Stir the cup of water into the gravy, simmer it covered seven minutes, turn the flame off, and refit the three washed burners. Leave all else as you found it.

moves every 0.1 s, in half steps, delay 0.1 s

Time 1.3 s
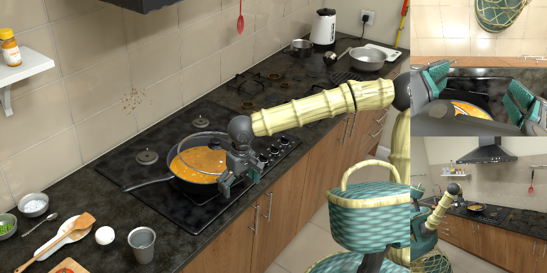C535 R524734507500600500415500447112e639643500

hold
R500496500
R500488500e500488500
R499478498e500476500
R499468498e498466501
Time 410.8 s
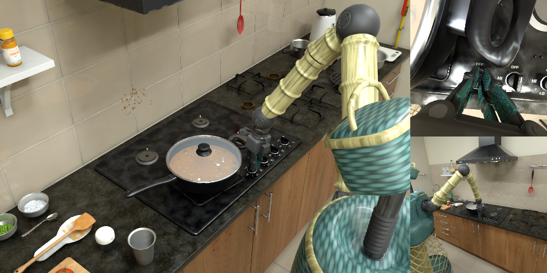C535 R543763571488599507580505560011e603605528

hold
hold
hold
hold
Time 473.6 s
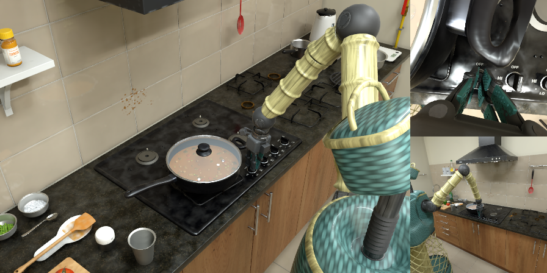C535 R543763571488599507580505560011e603605528

hold
hold
hold
hold
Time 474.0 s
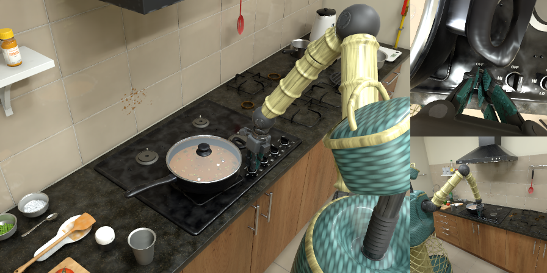C535 R543763571488599507580505560011e603605528

hold
hold
hold
hold
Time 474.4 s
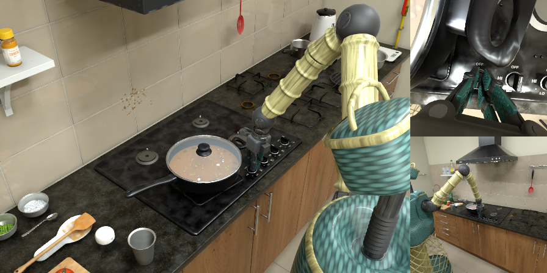C535 R543763571488599507580505560011e603605528

hold
hold
hold
hold
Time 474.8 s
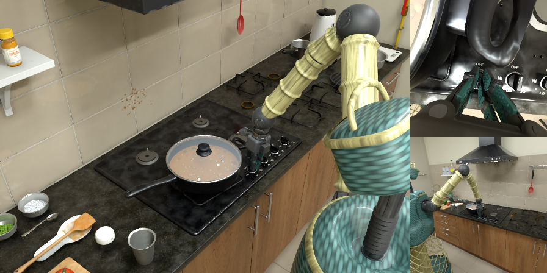C535 R543763571488599507580505560011e603605528

hold
hold
hold
hold
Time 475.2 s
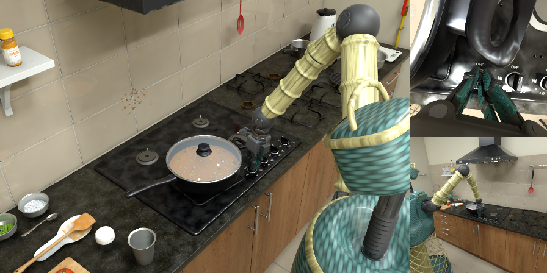C535 R543763571488599507580505560011e603605528

hold
hold
hold
hold
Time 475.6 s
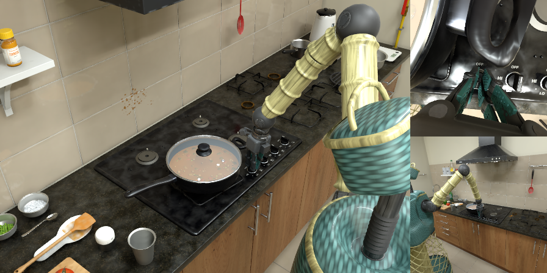C535 R543763571488599507580505560011e603605528

hold
hold
hold
hold
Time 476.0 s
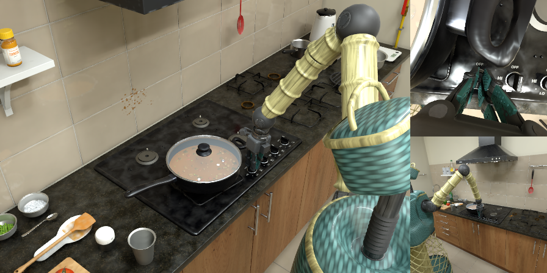C535 R543763571488599507580505560011e603605528

hold
hold
hold
hold
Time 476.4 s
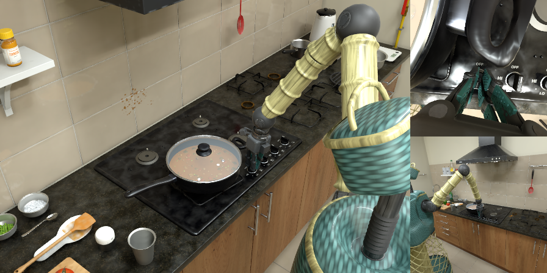C535 R543763571488599507580505560011e603605528

hold
hold
hold
hold
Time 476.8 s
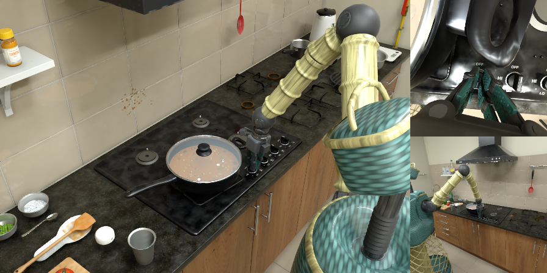C535 R543763571488599507580505560011e603605528

hold
hold
hold
hold
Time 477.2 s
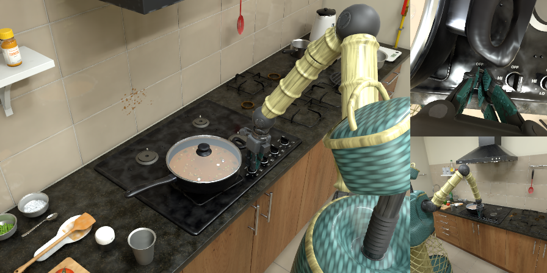C535 R543763571488599507580505560011e603605528

hold
hold
hold
hold
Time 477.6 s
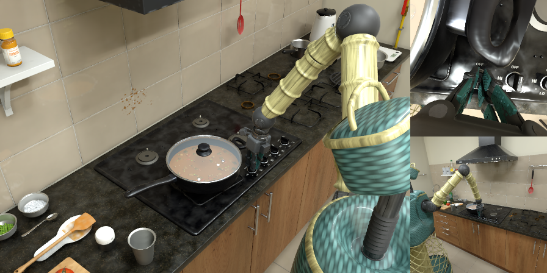C535 R543763571488599507580505560011e603605528

hold
hold
hold
hold
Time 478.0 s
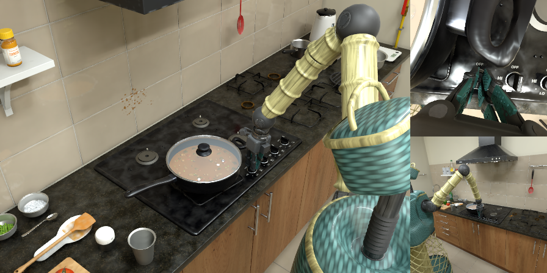C535 R543763571488599507580505560011e603605528

hold
hold
hold
hold
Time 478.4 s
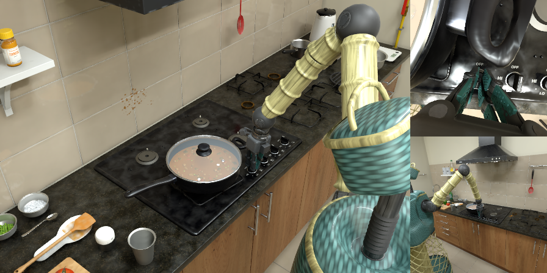C535 R543763571488599507580505560011e603605528

hold
hold
hold
hold
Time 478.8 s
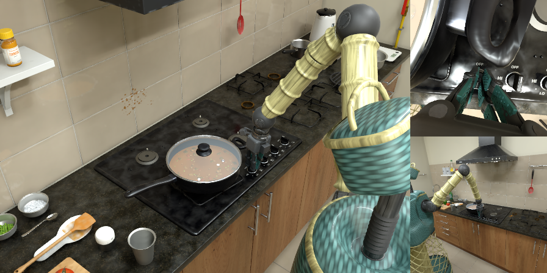C535 R543763571488599507580505560011e603605528

hold
hold
hold
hold
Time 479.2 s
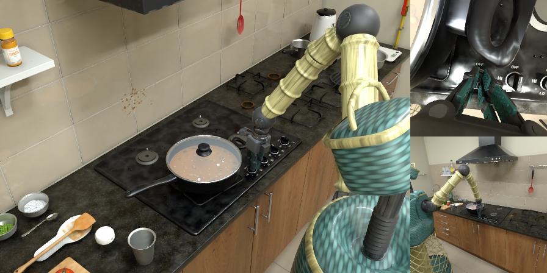C535 R543763571488599507580505560011e603605528

hold
hold
hold
hold
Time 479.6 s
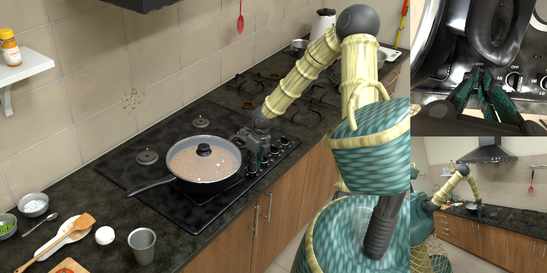C535 R543763571488599507580505560011e603605528

hold
hold
hold
hold
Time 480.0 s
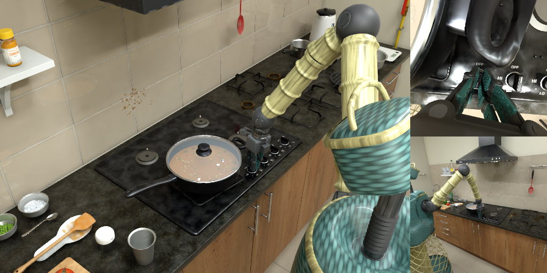C535 R543763571488599507580505560011e603605528

hold
hold
hold
hold
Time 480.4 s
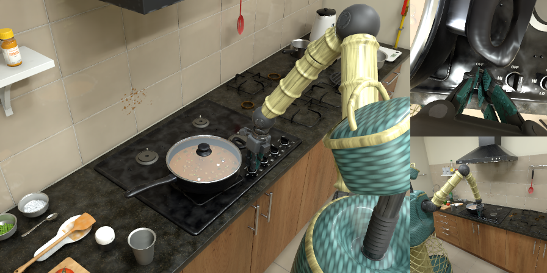C535 R543763571488599507580505560011e603605528

hold
hold
hold
hold
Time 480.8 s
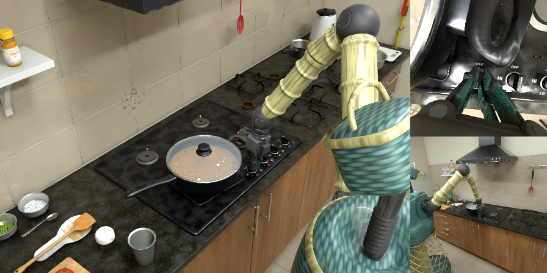C535 R543763571488599507580505560011e603605528

hold
hold
hold
hold
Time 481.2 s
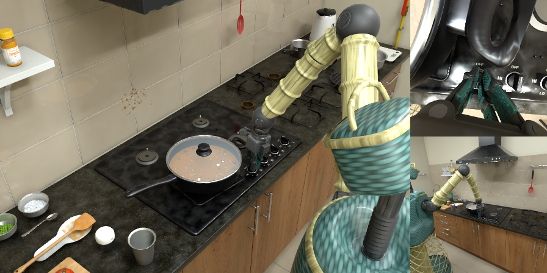C535 R543763571488599507580505560011e603605528

hold
hold
hold
hold
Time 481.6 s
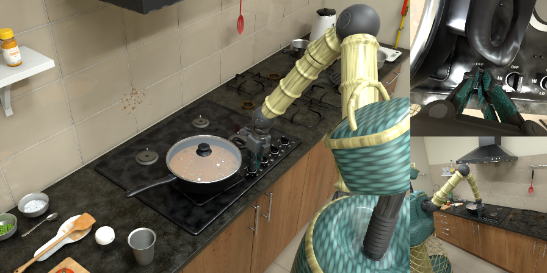C535 R543763571488599507580505560011e603605528

hold
hold
hold
hold
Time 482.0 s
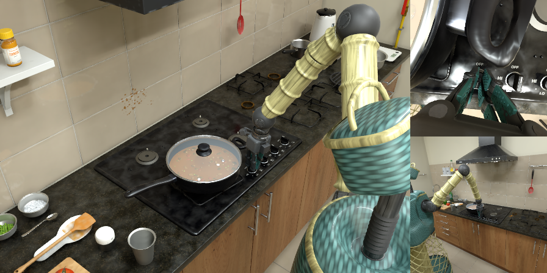C535 R543763571488599507580505560011e603605528

hold
hold
hold
hold
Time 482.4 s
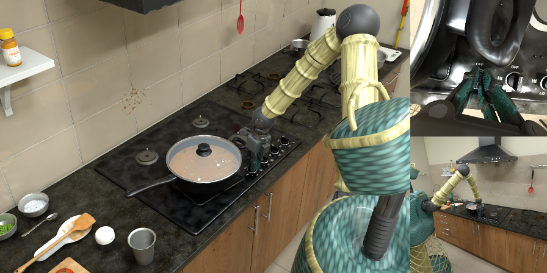C535 R543763571488599507580505560011e603605528

hold
hold
hold
hold
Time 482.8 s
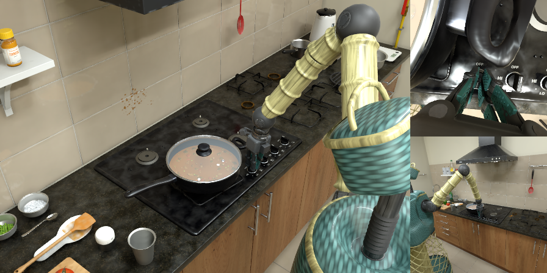C535 R543763571488599507580505560011e603605528

hold
hold
hold
hold
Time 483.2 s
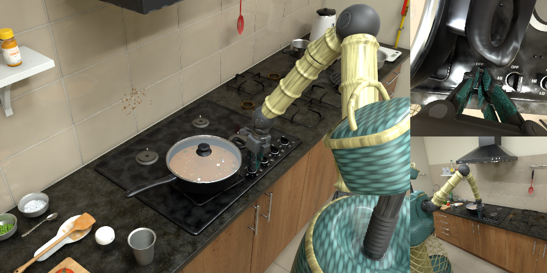C535 R543763571488599507580505560011e603605528

hold
hold
hold
hold
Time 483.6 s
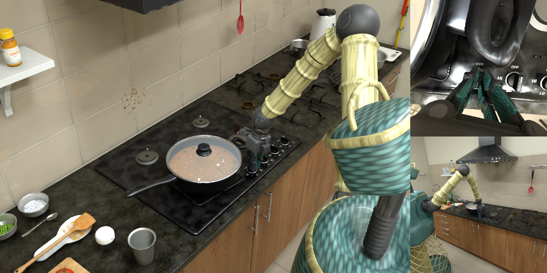C535 R543763571488599507580505560011e603605528

hold
hold
hold
hold
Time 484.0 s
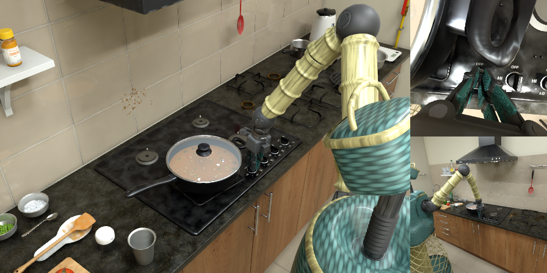C535 R543763571488599507580505560011e603605528

hold
hold
hold
hold
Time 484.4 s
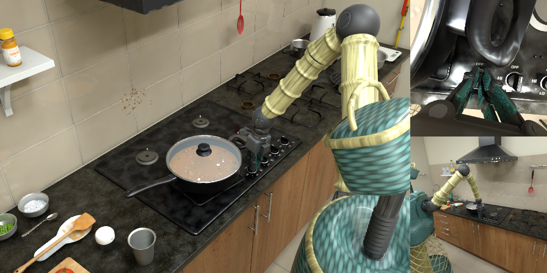C535 R543763571488599507580505560011e603605528

hold
hold
hold
hold
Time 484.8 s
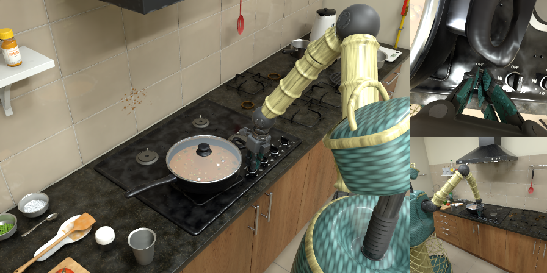C535 R543763571488599507580505560011e603605528

hold
hold
hold
hold
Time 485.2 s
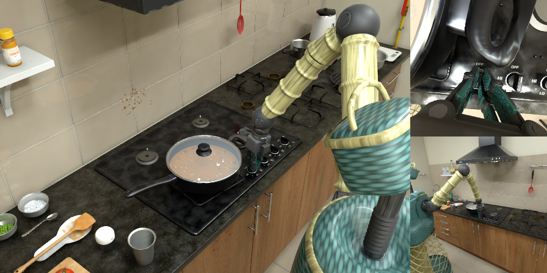C535 R543763571488599507580505560011e603605528

hold
hold
hold
hold
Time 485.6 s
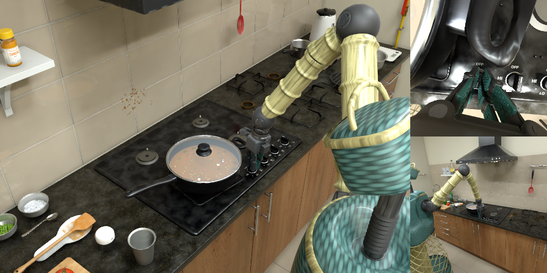C535 R543763571488599507580505560011e603605528

hold
hold
hold
hold
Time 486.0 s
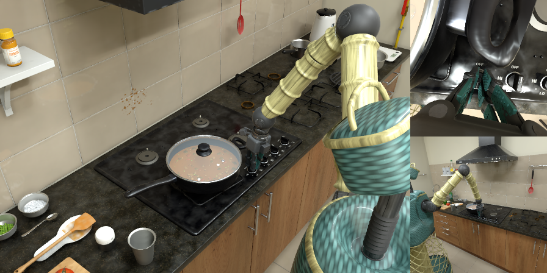C535 R543763571488599507580505560011e603605528

hold
hold
hold
hold
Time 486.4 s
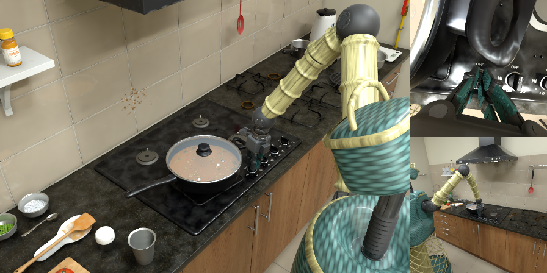C535 R543763571488599507580505560011e603605528

hold
hold
hold
hold
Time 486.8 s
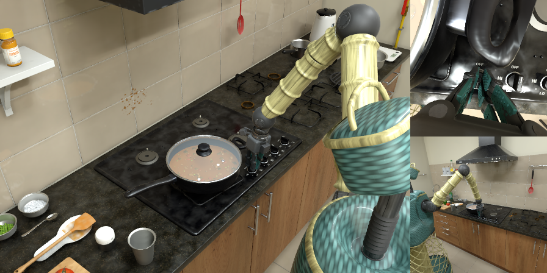C535 R543763571488599507580505560011e603605528

hold
hold
hold
hold
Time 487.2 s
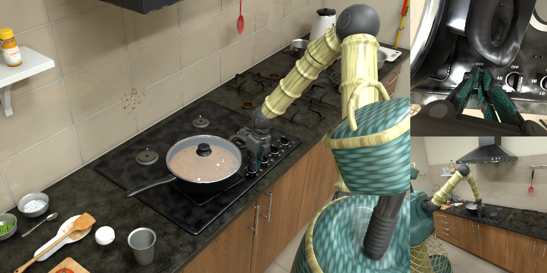C535 R543763571488599507580505560011e603605528

hold
hold
hold
hold
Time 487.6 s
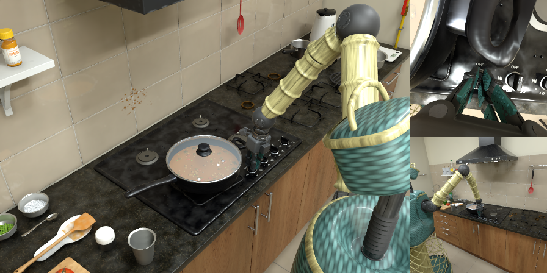C535 R543763571488599507580505560011e603605528

hold
hold
hold
hold
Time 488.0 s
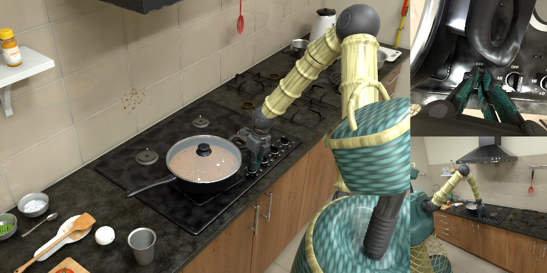C535 R543763571488599507580505560011e603605528

hold
hold
hold
hold
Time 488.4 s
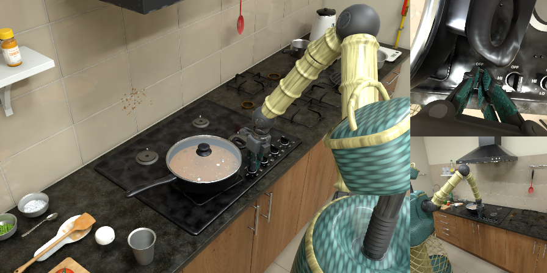C535 R543763571488599507580505560011e603605528

hold
hold
hold
hold
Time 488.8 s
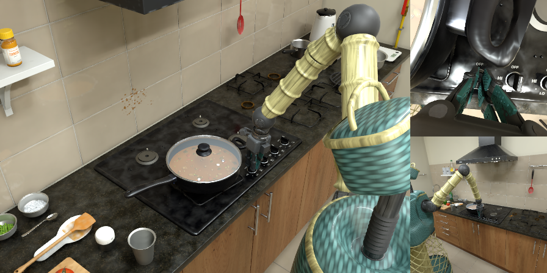C535 R543763571488599507580505560011e603605528

hold
hold
hold
hold
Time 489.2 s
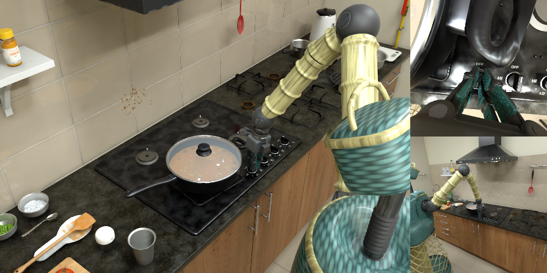C535 R543763571488599507580505560011e603605528

hold
hold
hold
hold
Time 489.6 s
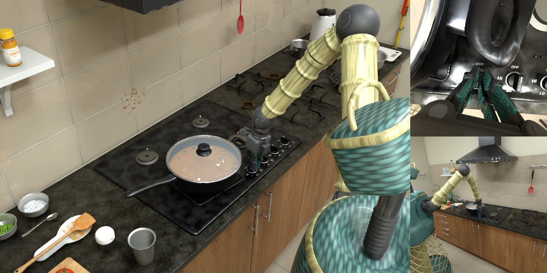C535 R543763571488599507580505560011e603605528

hold
hold
hold
hold
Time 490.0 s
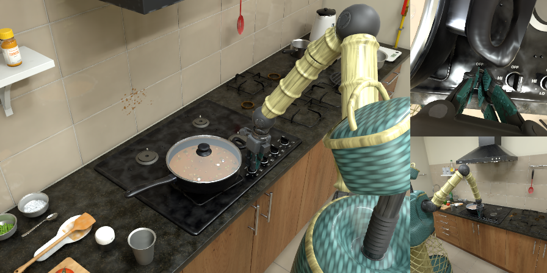C535 R543763571488599507580505560011e603605528

hold
hold
hold
hold
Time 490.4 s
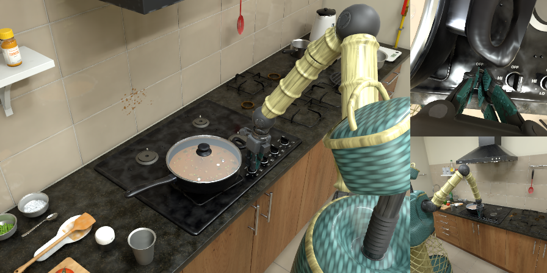C535 R543763571488599507580505560011e603605528

hold
hold
hold
hold
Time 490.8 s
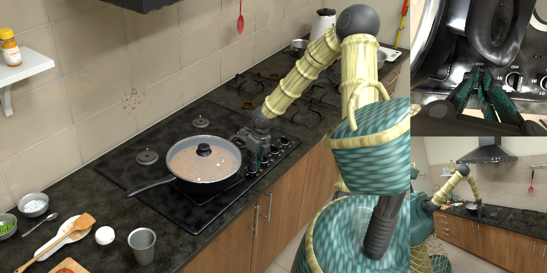C535 R543763571488599507580505560011e603605528

hold
hold
hold
hold
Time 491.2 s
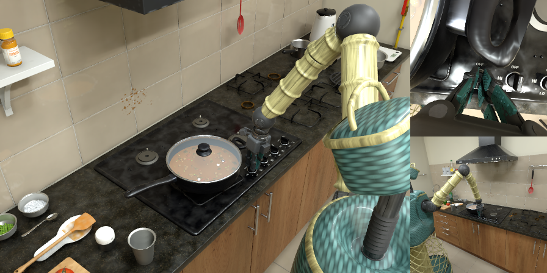C535 R543763571488599507580505560011e603605528

hold
hold
hold
hold
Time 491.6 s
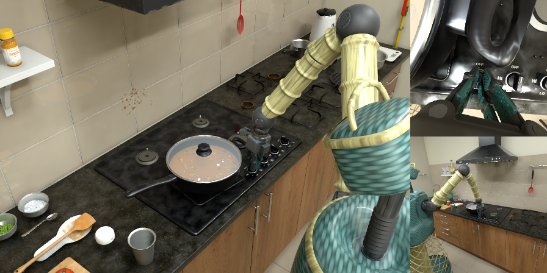C535 R543763571488599507580505560011e603605528

hold
hold
hold
hold
